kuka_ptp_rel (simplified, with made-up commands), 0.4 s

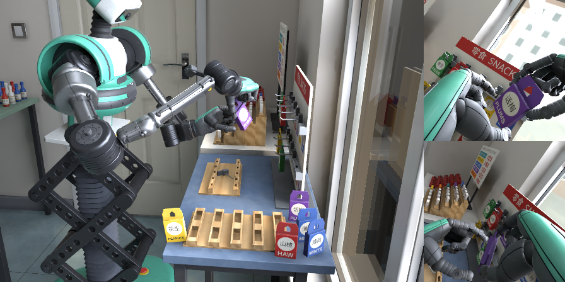R joints 49 53 -29 111 103 -61 -25, 483 -102 295, 6 46 -88, 41 80 44, 31, tips 15 14 125, 15 75 126, 7 45 62, -10 43 56, -22 42 50. L joints 39 13 -78 106 -71 -87 150, 478 -76 249, 89 -45 0, -41 -80 -44, 42, tips 15 -8 124, 15 -86 125, 6 -44 74, -10 -40 66, -22 -39 60. Torso joints 255. Base. Camera 528 -1213 583, -11 94 -33, 99 11 0

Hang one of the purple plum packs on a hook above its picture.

R: PTP_REL {A1 0.06, A2 0.03, A3 0.04, A4 0.07, A5 0.01, A6 -0.02, A7 0.08}
R: GRIP(15.7)
L: PTP_REL {A1 1.73, A2 -1.51, A3 0.21, A4 -2.92, A5 1.33, A6 0.60, A7 0.95}
L: GRIP(42.1)
